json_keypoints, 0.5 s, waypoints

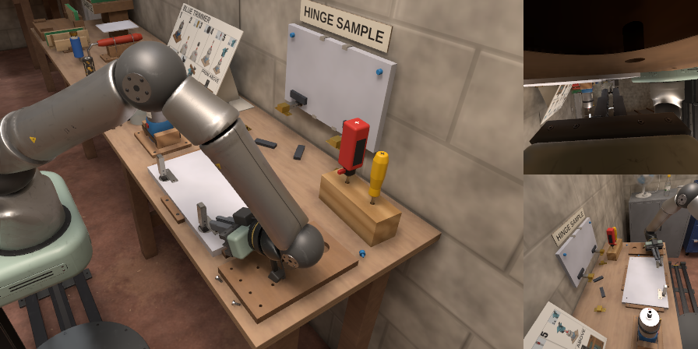R 372 -216 47, -24 91 -35, -97 -26 0, 8. Camera 90 -778 624, 46 67 -58, 83 -56 1
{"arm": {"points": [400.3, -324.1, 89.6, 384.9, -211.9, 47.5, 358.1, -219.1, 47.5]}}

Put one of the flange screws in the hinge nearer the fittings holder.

{"arm": {"points": [400.4, -322.8, 81.9, 381.4, -211.6, 39.8, 362.0, -216.8, 39.7]}}
